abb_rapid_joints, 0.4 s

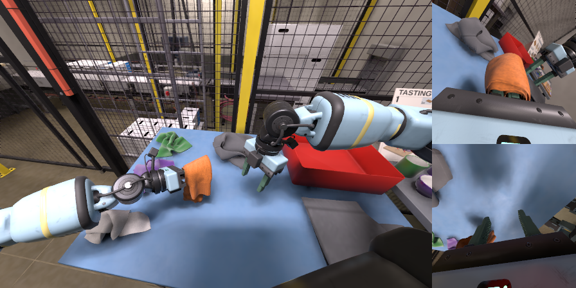R joints 124 53 -97 118 -79 80 -44, 432 -199 143, -5 17 -98, -95 -31 0, 60. L joints 101 36 -96 105 -46 1 152, 521 -47 139, 29 -93 -21, -76 -36 54, 4. Torso joints 404. Base. Head -14 40. Camera 197 -21 518, 74 -19 -65, -25 -97 0
T_ROB_R: MoveAbsJ [124.3,53.2,-96.7,118.4,-79.4,79.5,-44.1], vmax, fine, tool0;
T_ROB_R: g_MoveTo 59.8;
T_ROB_L: MoveAbsJ [100.5,35.9,-96.3,105.1,-45.6,0.9,151.6], vmax, fine, tool0;
T_ROB_L: g_MoveTo 4.4;
Set_torso [404.1];
Set_base [0.0,0.0,0.0];
Set_head [-14.3,40.2];

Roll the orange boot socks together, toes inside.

T_ROB_L: MoveAbsJ [100.7,35.8,-96.4,105.0,-31.1,0.9,162.7], vmax, fine, tool0;
T_ROB_L: g_MoveTo 0.5;
Set_base [0.0,0.1,0.0];
